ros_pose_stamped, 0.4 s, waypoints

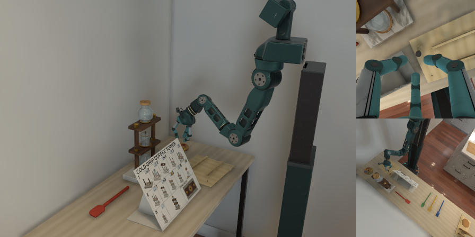R 511 -120 235, 19 -5 -98, -90 -42 -16, 36, tips 0 -26 152, 23 13 153, -23 13 152. Base. Camera -160 1765 1094, 33 -88 -35, -93 -36 3
pose: {position: {x: 0.5111, y: -0.1202, z: 0.2352}, orientation: {x: -0.836, y: 0.539, z: -0.096, w: 0.032}}
gripper: {position: 0.0359}
thumb: {thumb_x: 0.0000, thumb_y: -0.0263, thumb_z: 0.1523}
index: {index_x: 0.0228, index_y: 0.0131, index_z: 0.1526}
middle: {middle_x: -0.0227, middle_y: 0.0131, middle_z: 0.1525}
base: {forward: 0.0000, left: 0.0000, turn_left: 0.000}

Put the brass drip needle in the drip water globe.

pose: {position: {x: 0.5085, y: -0.1227, z: 0.2025}, orientation: {x: -0.836, y: 0.542, z: -0.086, w: 0.028}}
gripper: {position: 0.0363}
thumb: {thumb_x: 0.0000, thumb_y: -0.0265, thumb_z: 0.1524}
index: {index_x: 0.0232, index_y: 0.0136, index_z: 0.1520}
middle: {middle_x: -0.0231, middle_y: 0.0136, middle_z: 0.1519}
base: {forward: 0.0002, left: 0.0000, turn_left: 0.000}
